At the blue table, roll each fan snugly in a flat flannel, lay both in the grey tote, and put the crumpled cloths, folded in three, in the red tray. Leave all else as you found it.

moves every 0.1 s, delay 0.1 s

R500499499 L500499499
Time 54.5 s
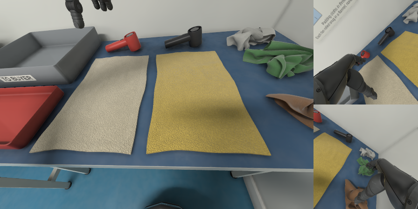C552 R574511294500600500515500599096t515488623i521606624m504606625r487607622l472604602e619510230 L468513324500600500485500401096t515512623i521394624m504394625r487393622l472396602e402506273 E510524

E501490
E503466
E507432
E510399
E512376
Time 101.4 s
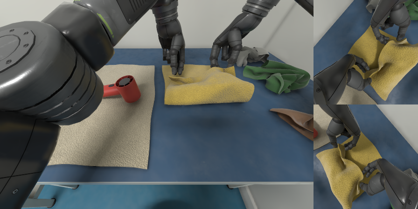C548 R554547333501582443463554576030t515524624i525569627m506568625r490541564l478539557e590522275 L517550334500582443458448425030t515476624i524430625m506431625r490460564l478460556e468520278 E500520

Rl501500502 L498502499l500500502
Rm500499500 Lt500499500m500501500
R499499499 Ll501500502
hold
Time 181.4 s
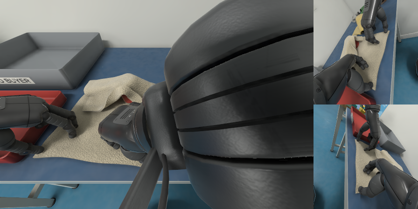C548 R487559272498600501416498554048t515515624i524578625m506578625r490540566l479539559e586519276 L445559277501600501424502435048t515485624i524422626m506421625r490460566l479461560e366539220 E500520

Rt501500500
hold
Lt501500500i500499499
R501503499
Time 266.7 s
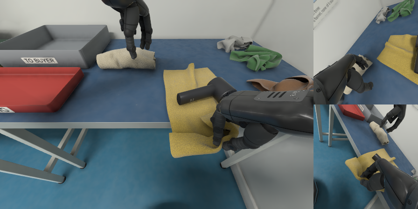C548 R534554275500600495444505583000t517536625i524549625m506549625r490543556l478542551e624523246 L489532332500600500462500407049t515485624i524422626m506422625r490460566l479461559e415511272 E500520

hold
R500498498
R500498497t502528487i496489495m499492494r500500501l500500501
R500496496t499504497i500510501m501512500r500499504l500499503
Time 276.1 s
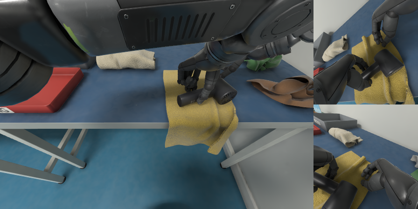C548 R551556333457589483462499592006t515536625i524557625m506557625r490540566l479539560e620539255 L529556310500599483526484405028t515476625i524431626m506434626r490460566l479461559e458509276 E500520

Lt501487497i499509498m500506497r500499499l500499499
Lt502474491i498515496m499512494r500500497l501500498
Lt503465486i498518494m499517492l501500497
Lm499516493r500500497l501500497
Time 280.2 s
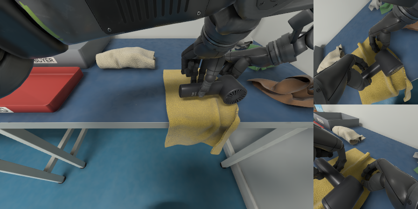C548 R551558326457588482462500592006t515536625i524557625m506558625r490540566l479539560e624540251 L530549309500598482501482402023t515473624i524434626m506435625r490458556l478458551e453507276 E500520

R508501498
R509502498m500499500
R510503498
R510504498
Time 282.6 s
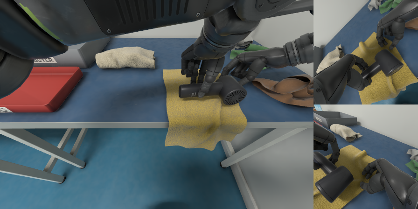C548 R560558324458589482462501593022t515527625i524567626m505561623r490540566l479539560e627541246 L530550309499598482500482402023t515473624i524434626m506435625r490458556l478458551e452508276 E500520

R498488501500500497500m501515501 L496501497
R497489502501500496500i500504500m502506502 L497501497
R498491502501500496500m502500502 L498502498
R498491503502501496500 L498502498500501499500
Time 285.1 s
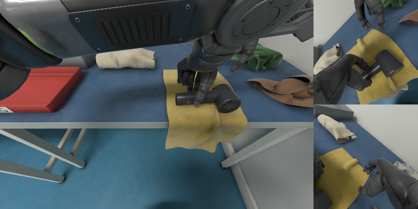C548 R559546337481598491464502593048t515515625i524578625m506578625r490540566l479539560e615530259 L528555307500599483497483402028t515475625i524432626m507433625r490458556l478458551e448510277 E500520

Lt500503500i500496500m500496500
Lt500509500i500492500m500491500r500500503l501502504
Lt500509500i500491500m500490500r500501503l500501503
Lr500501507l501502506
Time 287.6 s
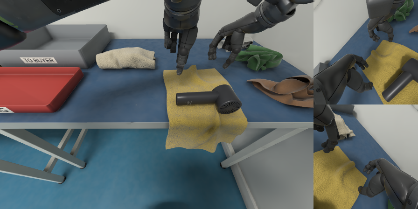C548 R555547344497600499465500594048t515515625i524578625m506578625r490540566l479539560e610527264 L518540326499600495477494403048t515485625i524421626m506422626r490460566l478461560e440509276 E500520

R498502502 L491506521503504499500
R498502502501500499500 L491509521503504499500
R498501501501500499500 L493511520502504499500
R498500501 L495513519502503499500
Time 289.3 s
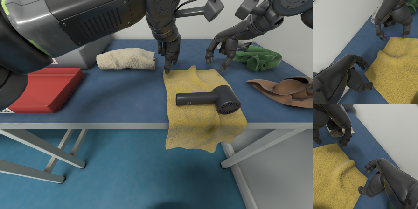C548 R555552346500600500466500594048t515515625i524578625m506578625r490540566l479539560e610529264 L513552343500600500466500406048t515485625i524421626m506422626r490460566l478461560e437519281 E500520

R503510498500501500500e504503497 L499510499
R502510498500502500500 L498510499
R501508498 L499508499
R500506498 L499506499
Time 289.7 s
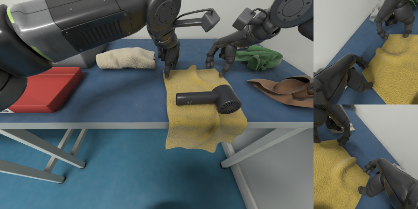C548 R556556345500600501468500595048t515515625i524578625m506578625r490540566l479539560e612530263 L513556342500600500466500406048t515485625i524421626m506422626r490460566l478461560e436520281 E500520

hold
hold
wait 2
R500500499 L499500499
R500502499 L499502499
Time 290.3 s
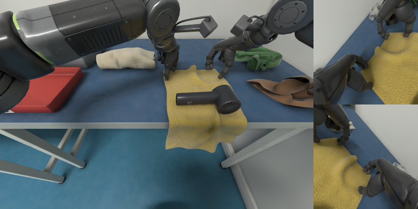C548 R557558345500600501469499595048t515515625i524578625m506578625r490540566l479539560e612531262 L513558343500600500467500406048t515485625i524421626m506422626r490460566l478461560e435521281 E500520

R500503499 L499503499
R499503499 L499503499
R499503499 L499503499
R499504499 L499504499
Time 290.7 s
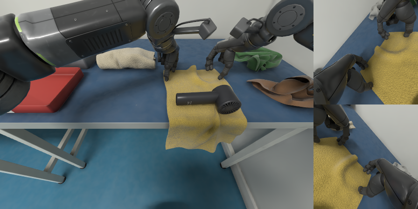C548 R557559345500600501469499595048t515516625i524579625m507578625r490540566l479539560e613531262 L513559343500600500467500406048t515485625i524421626m506421625r490460566l478461560e435521281 E500520

L499504499t501500500
hold
Li499501500
Rt500499500i499499500 Li499501500
Li499501499
hold
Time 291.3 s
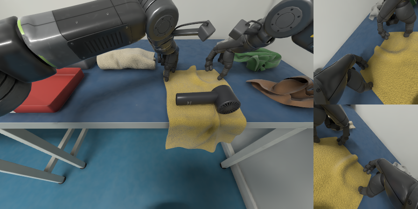C548 R557559345500600501469499595048t515515624i523578625m506578625r490540566l479539560e613532263 L513559343500600501466501406049t514485625i524422625m506422625r490460566l478461560e435522282 E500520

Lt501499499
Rt500505500i500495500m500495500 Lt501495500i500505500m500505500
hold
R500502498i500495500
Ri500495500m500495500 L499503498t501499500i500504500m500505500
Rt500501500i500494500m500495500 Li500504500m500505500
Rm500495500 L499503498500500500500i500505500m500502500
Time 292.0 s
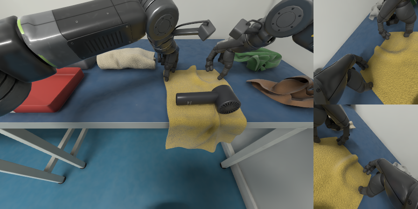C548 R557559345500600501469499595044t515516625i524575626m506575625r490540566l479539560e613532263 L513559343500600501466501406047t515485625i524424625m506423626r490460566l478461560e435522282 E500520

Ri500494500m500494500 Lm500501500
R500503498499500499500i500493500m500494500 L499502497i500505500
Rt500501500i500493500m500494500 Lt500499500i500505500
Ri500492499m500498499 L499503497i500506500
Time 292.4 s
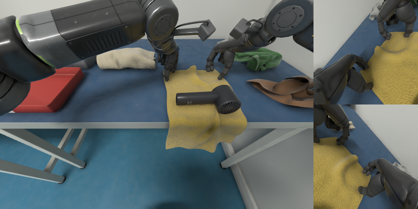C548 R557559345500600501469499595041t515515625i524571626m507572626r490540566l479539560e613532262 L513559343501600501467501406046t515485624i524427626m506423626r490460566l478461560e435522282 E500520

Ri500491499 Li500506500
R500503497t501509499i499493498m500494498l500500499 Li499507500
Rt502523495i498488496m499488496r500500497l500500497 Li499508499
Rt503535490i497482494m499483494 Lt500499500i499504499
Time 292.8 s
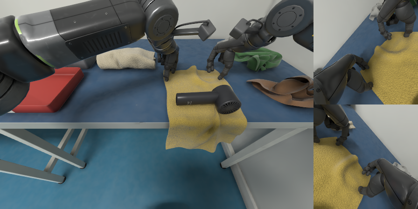C548 R557559345500600501469499595038t515516625i524567626m507571625r490540566l479539560e613531262 L513559343501600501467501406044t515485624i524429626m506423626r490460566l478461560e435522281 E500520

Rt503533489i497482494m499484494r500500497l501500497 Lt501485498i499510497m500508498r500500499l500499499
R499501499t502521492i498487496m500489497r500500497l501501498 Lt503472494i498515496m500514496r500500497l501500497
R499501499t502519492i498486495m500491497l501501498 Lt504463489i498519494m499518494
R499502499t502520491i499485495m499490496r500500497l500500498 Lt503470489i498516495m499516495r500500497l501499497
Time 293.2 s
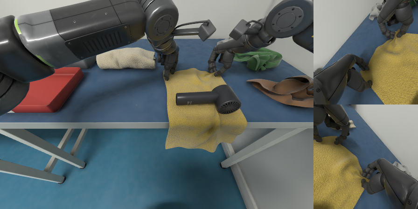C548 R557560345500600500469500595004t516538621i522556623m506557621r490540562l479540556e613532262 L513559342501600501466501406026t515475623i523438624m506429624r490460565l478461559e435522281 E500520

R499503498t502522491i498484495m499488496r500500497l500500498 L499502498t502482493i498512496m499511497r500500497l501499497
Rt502523490i498484494l500500498 Li498513496m500507499
R499504498t502525489i496483494m500487495r500501497l500501498 L499503499t502483492i498515495m500505499r500500497l500500498
Rt502526488i497481493m499487494l500501498 Lt502481492i498517495m500506499l500500498
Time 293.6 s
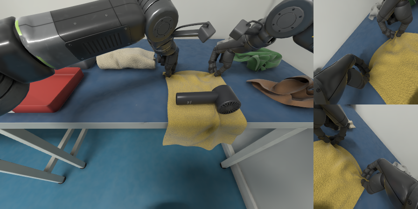C548 R557560345500600501469499595003t517537622i523555624m506554623r490540559l479540554e613532262 L513560342501600501467501406000t517459620i523444623m505445620r490460561l479460555e434522281 E500520

Rt502527488m499487494 Lt502480491i497518494m500507498r500499497l500500498
R501505499i501481493m500487494r499501499l500501499 L500504498t502479490i495518493m500508497l500499498
Rt505528487i503481492l500501499 Lt502477489i493518493m500509497r500499498
Rt504530487i501480492m499487493r500502499 Li491516494r500499498l500499499
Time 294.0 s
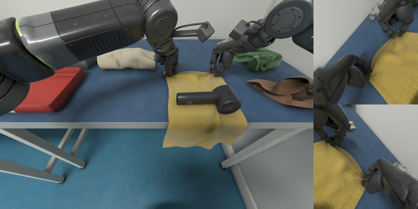C548 R557559345500600501469499595002t516536622i518553625m506552623r490541557l478541552e613532262 L513560343501600501467501406000t518459621i528449624m506447621r490459558l479460553e435522282 E500520

Rt502531486m496486493 Lt502476489i492517493m499508497l500499499
Rt502531486m498486492 Lt503474488i495519492m499508497r499499499
Rt502532485i496479490 L498506500i495520491m499509496r499498499
Ri496478491m500487493 Lt504473487
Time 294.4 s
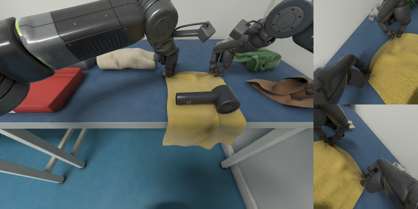C548 R557559345500600501469499595001t517536623i522553626m505549623r490543556l478542551e613532263 L513559343501600501466501406000t515459622i523449626m505449621r490458556l478458551e434522282 E500520

Lt504472486i494520490m500510495
hold
Rt501535484m499487493
Lt503471486
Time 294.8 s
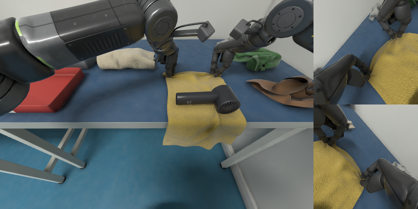C548 R557559345500600501469499595000t519534624i524551626m505548623r490543556l478542551e613532263 L513559343501600501467501406000t517459622i525450626m508449622r490457556l478458551e434522282 E500520

R498505498i493480490m499487492 L500504499499499501500
R499502499498501499500t501536483 L499501501
R499500501 L499498503499498501500t502471485
R500498503498502500500 L498497505499497501500
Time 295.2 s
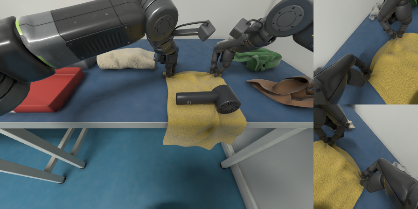C548 R557559345500600501469500595000t519535624i525551626m506548624r490543556l478542551e613531263 L513559343501600500467501405000t517459623i526449626m508449622r490457556l478458551e435522282 E500520

R500497505499503500500 L497496507499496501500m497511494
R501497506500503500500 L497496509500497501500
R500497507502502500500m498486491 L498497509501498500500
R500498508502502500500 L498498509502498500500
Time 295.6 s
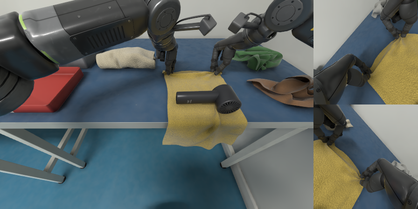C548 R558558347500600499473501596000t519535624i525551626m506548624r490543556l478542551e611530264 L512558345499600499471499404000t517458623i526449626m508449623r490457556l478458551e437521281 E500520

R500499509503502500500 L498499510503498499500
R500499510503501501500 L498499511504499499500
R500500509504501501500 L498500511504499499500
R499499508504500501500 L499500508503500499500
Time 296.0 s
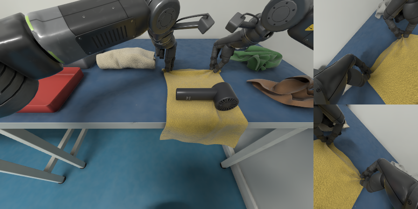C548 R558558350500600502475498597000t519535624i525551626m506548624r490543556l478542551e610531265 L512557349500600502473502404000t517458623i526449626m508449623r490457556l478458551e438522282 E500520

R499499505 L499500505503500499500
hold
R499500500
hold
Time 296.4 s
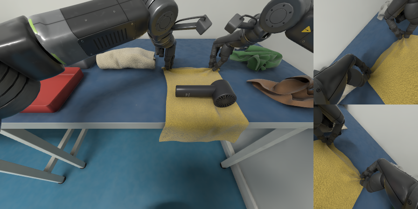C548 R558558353499600505475495597000t519535624i525551626m506548624r490543556l478542551e610531265 L512557352501600506473506404000t517458623i526449626m508449623r490457556l478458551e438522282 E500520

hold
hold
hold
L499501500
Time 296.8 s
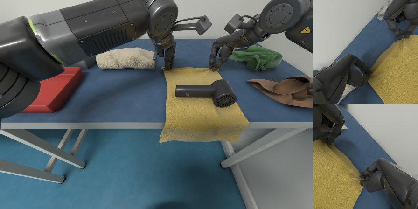C548 R558558353499600505475495597000t519535624i525551626m506548624r490543556l478542551e610531265 L512558352501600506473506404000t517458623i526449626m508449623r490457556l478458551e438522282 E500520

hold
hold
hold
hold
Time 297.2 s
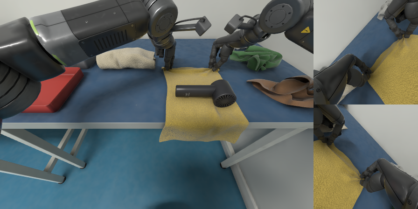C548 R558558353499600505475495597000t519535624i525551626m506548624r490543556l478542551e610531265 L512558352501600506473506404000t517458623i526449626m508449623r490457556l478458551e438523282 E500520

hold
B506500500
B518500500
B530500500
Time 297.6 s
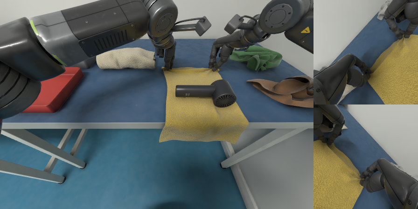C548 R558558353499600505475494597000t519535624i525551626m506548624r490543556l478542551e610531266 L512558352501600506473506404000t517458623i526449626m508449623r490457556l478458551e438523283 E500520

B539500501
B545500501
B547500501
B544500500
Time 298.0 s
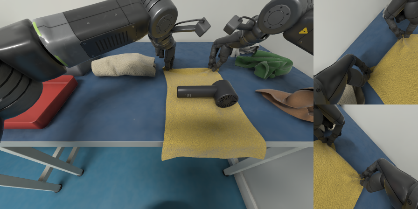C548 R558558353499600505475495597000t519535624i525551626m506548624r490543556l478542551e609531265 L512558353501600506473506404000t517458623i526449626m508449623r490457556l478458551e439523282 E500520

B537500500
B527500500
B515500501
hold
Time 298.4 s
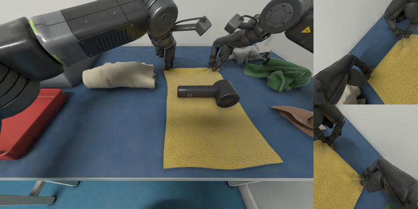C548 R558558352499600505475495597000t519535624i525551626m506548624r490543556l478542551e610531264 L512558352501600506473506404000t517458623i526449626m508449623r490457556l478458551e438522281 E500520

hold
hold
hold
hold
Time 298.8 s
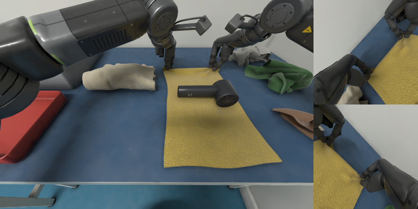C548 R558557353499600506475494597000t519535624i525551626m506548624r490543556l478542551e610531265 L512557352501600507473507404000t517458622i526449626m508449623r490457556l478458551e438523282 E500520

hold
hold
R499494498 L499494498
R499490497501500500500 L499490497501500500500
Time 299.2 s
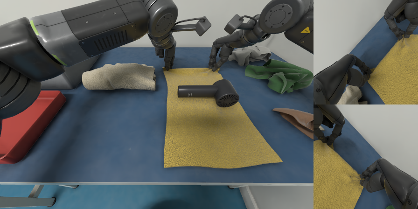C548 R558558353499600505475495597000t519535624i525551626m506548624r490543556l478542551e610531265 L512558352501600506473506404000t517458622i526449626m508449623r490457556l478458551e438523282 E500520

R499483495502500499500 L499483495502501500500
R500480493503501499500 L499479494
R500478491 L499477493502501501500
R500479490502500499500 L500479492502501501500
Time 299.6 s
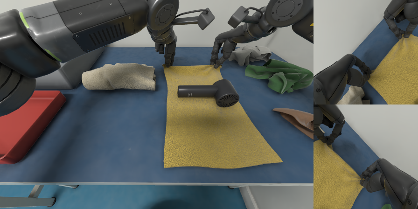C548 R558553351499600507475493597000t519535624i525551626m506548624r490543556l478542551e610529264 L512553351501600508473508404000t517458622i526449626m508449623r490457556l478458551e438520281 E500520

R500480490502500499500 L500481490502501501500
R499481489503500499500 L499482490502501500500
R499481488 L498482488502501500500
R499481486502500500500 L499483487502501500500
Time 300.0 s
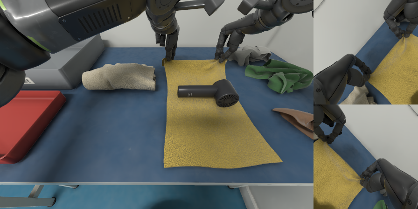C548 R558546348500599510475490596000t519535624i525551626m506548624r490543556l478542551e611527262 L512546348500599510471510405000t517458622i526449626m508449623r490457556l478458551e437517280 E500520

R500481484502499500500 L499483485502501500500e496490496
R500481483502499500500 L499484484502500500500e495489494
R499482481502499500500 L498484482502500500500
R499486481502499500500 L498486482502500500500
